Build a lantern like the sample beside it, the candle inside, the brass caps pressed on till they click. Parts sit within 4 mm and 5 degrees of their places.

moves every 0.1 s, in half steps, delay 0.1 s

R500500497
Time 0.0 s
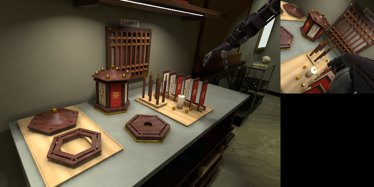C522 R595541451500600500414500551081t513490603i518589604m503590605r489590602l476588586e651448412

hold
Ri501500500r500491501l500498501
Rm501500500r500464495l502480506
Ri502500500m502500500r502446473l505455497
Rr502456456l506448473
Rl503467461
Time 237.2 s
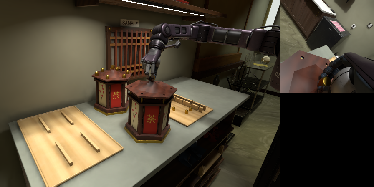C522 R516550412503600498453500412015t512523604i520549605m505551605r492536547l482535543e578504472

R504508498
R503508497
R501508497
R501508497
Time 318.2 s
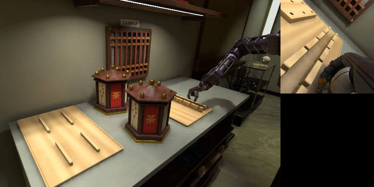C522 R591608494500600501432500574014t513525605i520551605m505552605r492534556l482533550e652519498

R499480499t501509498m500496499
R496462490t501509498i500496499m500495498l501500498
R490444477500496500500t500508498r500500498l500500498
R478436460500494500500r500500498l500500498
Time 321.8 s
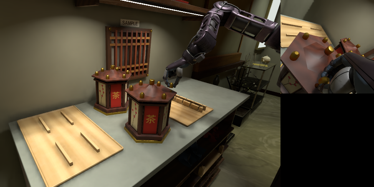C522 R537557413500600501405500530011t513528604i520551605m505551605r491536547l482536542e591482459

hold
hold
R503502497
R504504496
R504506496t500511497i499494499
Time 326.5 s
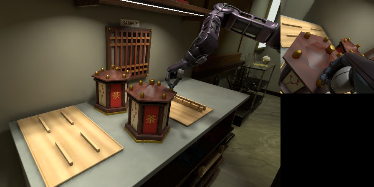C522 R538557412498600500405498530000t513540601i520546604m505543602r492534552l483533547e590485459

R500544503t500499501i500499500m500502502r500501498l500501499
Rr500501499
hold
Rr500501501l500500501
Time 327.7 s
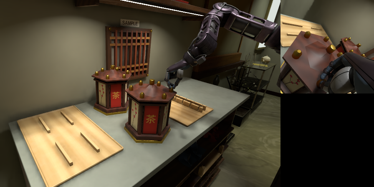C522 R537556413500600500405500530000t514533603i520548605m504542598r492535550l482534546e590484459

R531452526t499483501i500516500m500520505l500500501
R546454542t499470501i500528500m501533507r500499503
R555454553t499462500i500535500m501539506l500500501
R555460553i500526499m501529502r500499503l500500501e566472554
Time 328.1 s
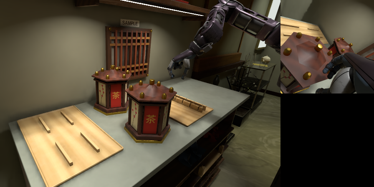C522 R544547420499600500405499530043t513512605i520569606m505566605r492534552l482534547e598478466

R550468544l501499503
R536476529m500506499r500500502
R523486517
R508494506m500502500
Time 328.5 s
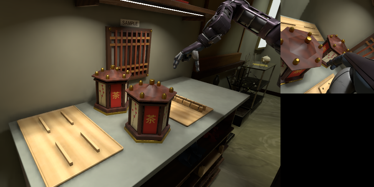C522 R554540429499600500405499530081t513490603i520589604m505588605r492533555l482533549e610473475

Rt500499500m500501500
hold
hold
hold
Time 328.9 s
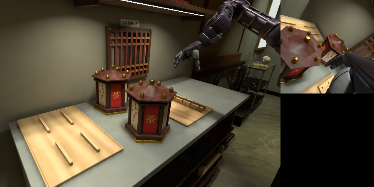C522 R554540430500600500405499530081t513489603i520589604m505589605r492533555l482533550e612473476

hold
hold
hold
hold
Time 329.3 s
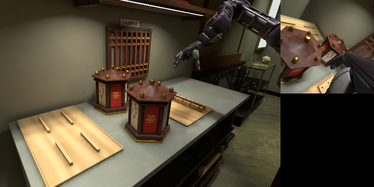C522 R554540430500600500405499530081t513489603i520589604m505589605r492533555l482533550e612473476

hold
hold
hold
hold
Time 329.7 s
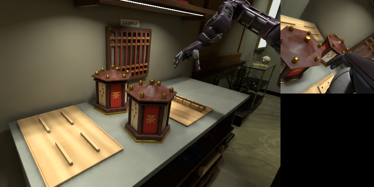C522 R554540430500600500405499530081t513489603i520589604m505589605r492533555l482533550e612473476

done
